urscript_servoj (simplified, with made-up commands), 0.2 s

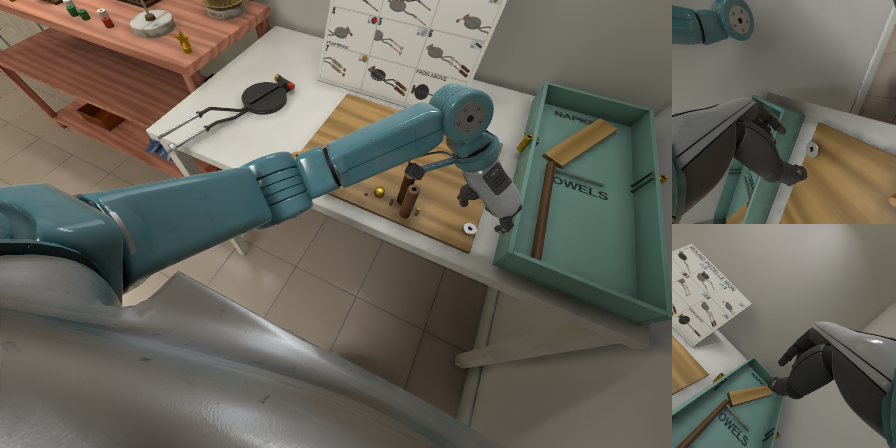R joints 51 24 -8 111 30 -80 8, 624 -241 290, 49 11 -87, 84 19 50, 12, tips 15 28 124, 15 67 126, 6 44 74. L joints 59 0 -48 73 63 -76 -69, 515 -90 72, 29 -12 -95, 38 92 0, 41, tips 15 -8 124, 15 -85 126, 7 -44 74. Torso joints 277. Base. Head 26 59. Camera 141 30 515, 46 23 -86, 45 -90 0
right: servoj([0.8870, 0.4228, -0.1356, 1.9386, 0.5270, -1.3893, 0.1461])
right: rq_move(223)
right: set_thumb([0.015, 0.028, 0.124])
right: set_index([0.015, 0.067, 0.126])
right: set_middle([0.006, 0.044, 0.074])
left: servoj([1.0245, -0.0055, -0.8343, 1.2826, 1.0951, -1.3348, -1.2045])
left: rq_move(146)
left: set_thumb([0.015, -0.008, 0.124])
left: set_index([0.015, -0.085, 0.126])
left: set_middle([0.007, -0.044, 0.074])
set_torso([0.277])
set_base([0.000, 0.000, 0.0000])
set_head([0.4613, 1.0374])

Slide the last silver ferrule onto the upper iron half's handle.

right: rq_move(222)
right: set_thumb([0.015, 0.028, 0.125])
right: set_index([0.016, 0.067, 0.126])
left: servoj([0.9353, 0.0523, -0.8537, 1.4112, 1.0205, -1.2244, -1.2377])
left: rq_move(164)
left: set_thumb([0.015, -0.013, 0.124])
left: set_index([0.015, -0.081, 0.126])
